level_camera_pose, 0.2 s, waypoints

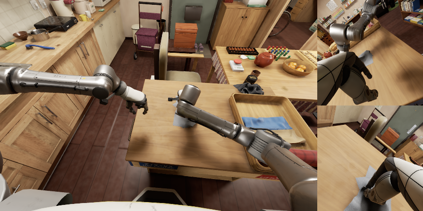R 131 615 506, 0 100 0, 6 0 100, 0, tips 17 40 134, 18 54 135, 7 48 70, -11 46 62. L -96 515 376, 0 100 0, -100 0 0, 18, tips 15 -27 134, 16 -75 136, 7 -46 80, -11 -44 71. Base. Camera 637, 0 78 63, 100 0 0
R533654376500600500506500600000t500500500i500500500m500500500r500500500 L476629344500600500400500500018t500500500i500500500m500500500r500500500 B500500500

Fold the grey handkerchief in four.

R533654376500600500506500600019t497483500i498523500m500500507r500499506
